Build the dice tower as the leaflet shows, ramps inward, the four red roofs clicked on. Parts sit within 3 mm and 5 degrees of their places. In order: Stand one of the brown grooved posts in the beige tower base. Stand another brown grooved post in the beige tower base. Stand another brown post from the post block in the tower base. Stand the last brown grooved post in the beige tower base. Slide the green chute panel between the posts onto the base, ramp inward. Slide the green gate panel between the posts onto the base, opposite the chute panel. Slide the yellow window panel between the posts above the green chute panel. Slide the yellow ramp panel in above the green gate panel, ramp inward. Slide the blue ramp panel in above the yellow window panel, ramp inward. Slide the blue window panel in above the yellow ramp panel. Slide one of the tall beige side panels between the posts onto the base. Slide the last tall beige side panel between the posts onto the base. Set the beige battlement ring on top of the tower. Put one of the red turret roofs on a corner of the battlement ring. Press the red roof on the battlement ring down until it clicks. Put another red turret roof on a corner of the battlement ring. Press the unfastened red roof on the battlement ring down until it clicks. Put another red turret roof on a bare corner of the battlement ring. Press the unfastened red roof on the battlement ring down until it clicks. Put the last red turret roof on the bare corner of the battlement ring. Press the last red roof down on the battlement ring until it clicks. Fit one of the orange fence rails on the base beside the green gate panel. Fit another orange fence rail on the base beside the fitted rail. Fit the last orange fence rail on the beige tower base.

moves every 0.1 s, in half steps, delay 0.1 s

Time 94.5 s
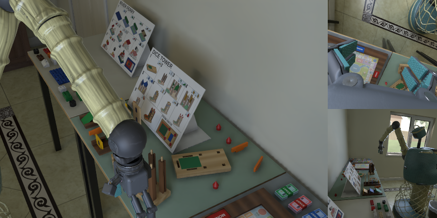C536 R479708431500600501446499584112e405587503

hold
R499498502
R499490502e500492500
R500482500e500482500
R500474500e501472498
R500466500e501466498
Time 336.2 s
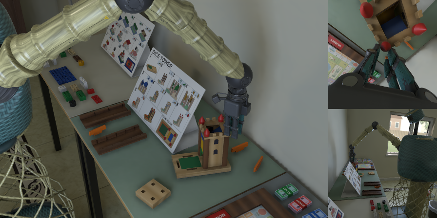C536 R559733542500600502558498582021e480591507

hold
hold
hold
hold
R500486500
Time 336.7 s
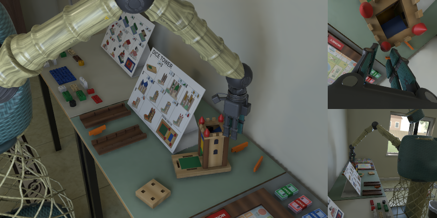C536 R559733543500600502558498582031e480591507

R497472500
R483470513
R466478522497500500500
R472488521
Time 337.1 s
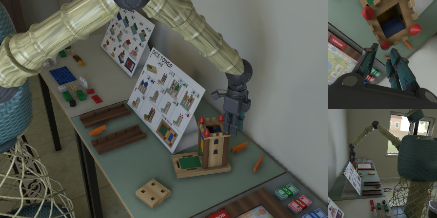C536 R558729543500600502558498582031e478588507

hold
R498500499
hold
R500500500500500500469
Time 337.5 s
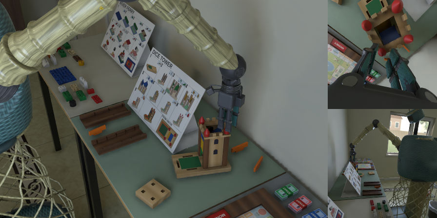C536 R554727546500600501558499582031e477585510

R498498503
hold
hold
hold
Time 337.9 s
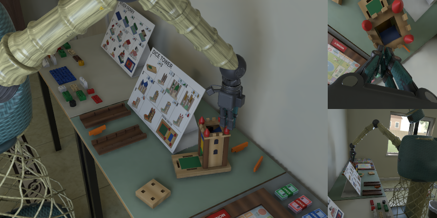C536 R554727546500600501558499582000e477585510

R500510500
R499520502
R499526502
R498530499
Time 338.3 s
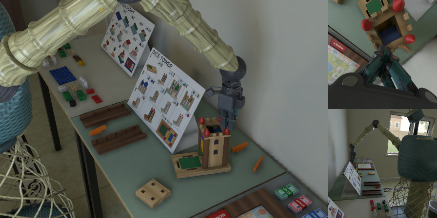C536 R554729546500600501558499582000e477586510

R498532499
hold
R500514497
R500492497e494494491
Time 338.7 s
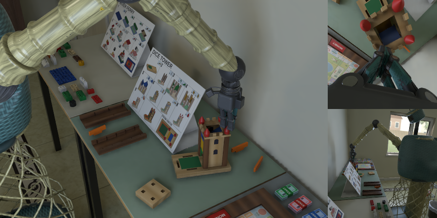C536 R554729546500600501558499582000e478586511

R500486497e494492491
R498488499e498496496
hold
hold
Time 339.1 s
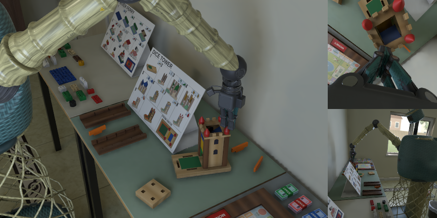C536 R554728546499600501558499582000e477585509

hold
hold
R502470501500496500531
R509446502498488499500
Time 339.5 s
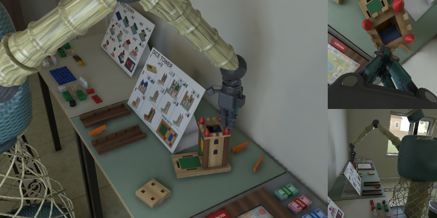C536 R554728546499600501558499582000e477585509

R527456500498478499500
R547488500498468499500
R563524499500454497500
R566548499500446497500e545572473
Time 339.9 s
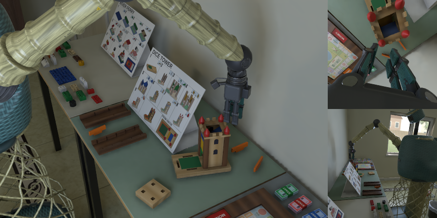C536 R558719546500600500547500588031e476585507

R557556497500442497500
R548558498501440496500
R543560502501440496500
R539562501501440496500
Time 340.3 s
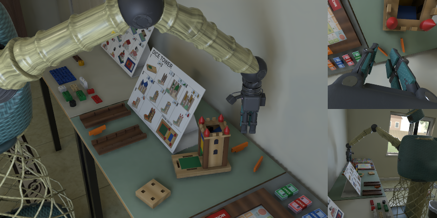C536 R573731545502600501502499600031e486601502

R534566501502440494500
R530568500502440494500
R526570502504438495500e523576479
R522574504502438497500e521582478
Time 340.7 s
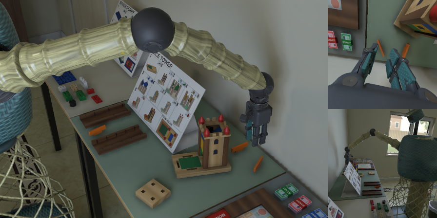C536 R581745545504600503457499590031e492617499

R519582501502442497500
R514584501504446495500
R506572502502458497500
R500552503502474497500
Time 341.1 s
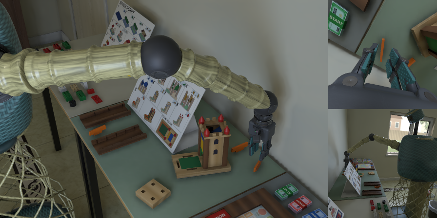C536 R586761545504600506426499567031e497635496

R498526503501488498500
R497506500501496498500
hold
hold
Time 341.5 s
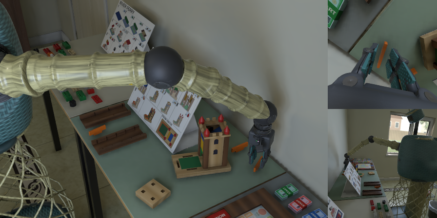C536 R586770545504600508415499553031e498641496

R499500502
hold
R498498503
R499498504
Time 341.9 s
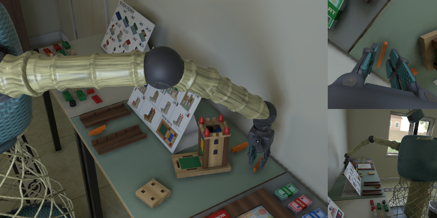C536 R586770545504600509415499553031e498641496

hold
hold
hold
R497512500
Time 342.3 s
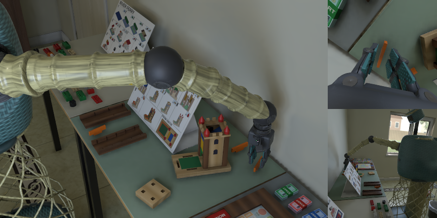C536 R586770546505600509415499553031e498641496

R499524502
R499528502
R499522502
R499510502
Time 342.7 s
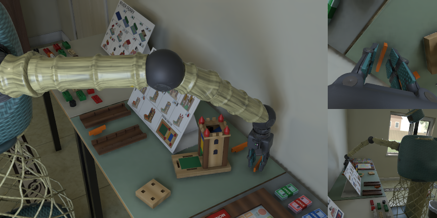C536 R586775546504600508415499553031e498644498

hold
hold
hold
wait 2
R498498499
